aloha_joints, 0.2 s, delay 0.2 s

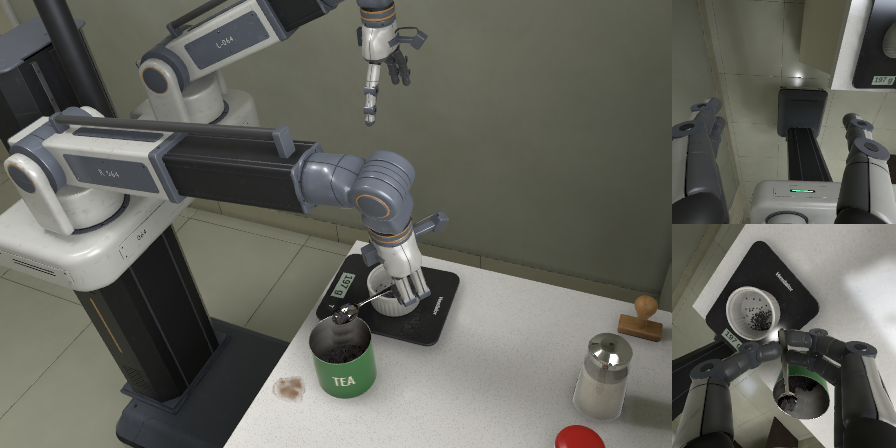R joints 3 97 211 14 -101 39, 660 -139 133, -7 24 -97, 76 -61 -20, 3, tips 0 -11 129, 12 9 131, -12 8 132. L joints 4 114 73 0 -113 86, 503 203 244, 1 0 -100, 0 -100 0, 126, tips 0 75 145, 12 -74 147, -12 -74 147. Torso joints 692. Camera 945 -734 827, -41 64 -65, 89 44 -13
[0.072, 1.983, 0.073, -0.002, -1.977, 1.498, 1.00, 0.000, 0.075, 0.145, 0.012, -0.074, 0.147, -0.012, -0.074, 0.147, 0.044, 1.696, 0.211, 0.244, -1.769, 0.686, 0.02, 0.000, -0.011, 0.129, 0.012, 0.009, 0.131, -0.012, 0.008, 0.132, 0.692]

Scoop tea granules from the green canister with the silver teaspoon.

[0.071, 1.983, 0.073, -0.002, -1.977, 1.499, 1.00, 0.000, 0.075, 0.145, 0.012, -0.074, 0.147, -0.012, -0.074, 0.147, -0.082, 1.684, 0.220, 0.268, -1.707, 0.804, 0.00, 0.000, -0.008, 0.127, 0.012, 0.004, 0.129, -0.012, 0.004, 0.129, 0.692]
